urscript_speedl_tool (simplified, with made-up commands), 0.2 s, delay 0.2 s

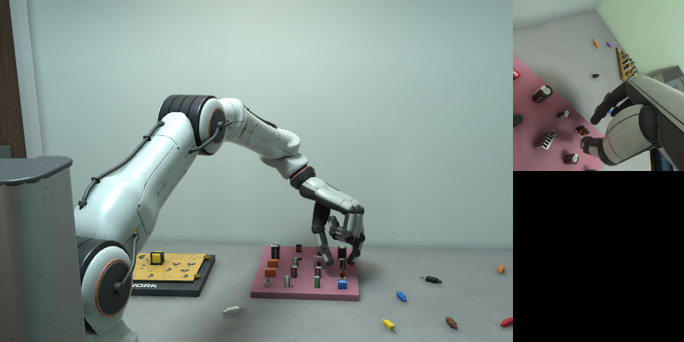R 181 524 1347, -1 97 -25, 99 -3 -13, 11, tips 30 42 177, 30 92 178, 8 57 91, -14 54 83, -30 53 77. Base. Camera 593, -1 23 97, 100 3 0

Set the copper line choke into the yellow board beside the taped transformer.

speedl(in_tool([0.017, -0.002, 0.052, -0.01, -0.01, -0.03]), a=5)
rq_move(233)
set_thumb([0.000, 0.000, 0.000])
set_index([0.000, 0.000, 0.000])
set_middle([0.000, 0.000, 0.000])
set_ring([0.000, 0.000, 0.000])
set_little([0.000, 0.000, 0.000])
set_base([0.000, 0.000, 0.00])
